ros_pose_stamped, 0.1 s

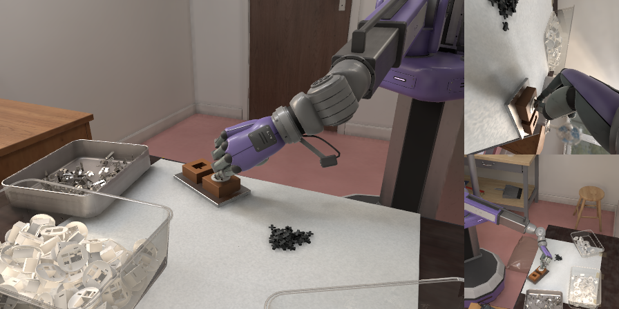R 721 318 48, 34 -68 -65, 90 44 1, 0, tips 16 43 122, 17 56 121, 6 34 79, -8 30 70, -17 31 63. Camera 894 884 353, -29 -86 -41, -94 33 -1
pose: {position: {x: 0.7206, y: 0.3180, z: 0.0476}, orientation: {x: 0.482, y: 0.769, z: -0.218, w: 0.359}}
gripper: {position: 0.0000}
thumb: {thumb_x: 0.0161, thumb_y: 0.0428, thumb_z: 0.1219}
index: {index_x: 0.0167, index_y: 0.0557, index_z: 0.1209}
middle: {middle_x: 0.0059, middle_y: 0.0338, middle_z: 0.0785}
ring: {ring_x: -0.0084, ring_y: 0.0295, ring_z: 0.0702}
little: {little_x: -0.0174, little_y: 0.0307, little_z: 0.0627}

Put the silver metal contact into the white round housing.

pose: {position: {x: 0.7203, y: 0.3186, z: 0.0476}, orientation: {x: 0.481, y: 0.766, z: -0.220, w: 0.365}}
thumb: {thumb_x: 0.0150, thumb_y: 0.0478, thumb_z: 0.1200}
index: {index_x: 0.0172, index_y: 0.0523, index_z: 0.1199}
middle: {middle_x: 0.0062, middle_y: 0.0331, middle_z: 0.0780}
ring: {ring_x: -0.0088, ring_y: 0.0296, ring_z: 0.0690}
little: {little_x: -0.0162, little_y: 0.0309, little_z: 0.0636}
